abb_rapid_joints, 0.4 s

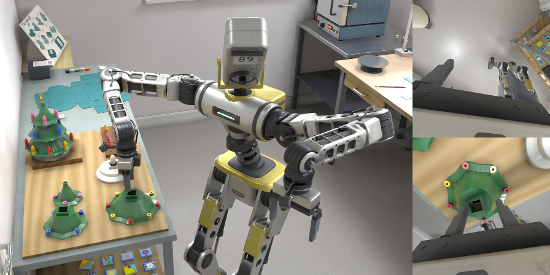R joints 97 60 -108 123 -94 79 112, 360 -231 917, 0 -1 -100, -75 -66 1, 60. L joints -3 116 9 102 116 -91 14, 359 435 1106, 0 0 -100, 0 -100 0, 110. Torso joints 418. Base. Camera 1221 917 1942, -64 -58 -51, -67 74 0
T_ROB_R: MoveAbsJ [97.2,60.1,-108.1,123.2,-93.6,78.6,111.6], vmax, fine, tool0;
T_ROB_R: g_MoveTo 60.0;
T_ROB_L: MoveAbsJ [-2.5,115.7,9.2,101.6,116.4,-90.6,14.4], vmax, fine, tool0;
T_ROB_L: g_MoveTo 110.0;
Set_torso [417.6];
Set_base [0.0,0.0,0.0];

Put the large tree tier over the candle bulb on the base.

T_ROB_R: MoveAbsJ [95.7,57.6,-108.1,122.1,-94.7,77.1,110.7], vmax, fine, tool0;
T_ROB_L: MoveAbsJ [-2.6,115.7,9.2,101.5,116.4,-90.6,14.4], vmax, fine, tool0;
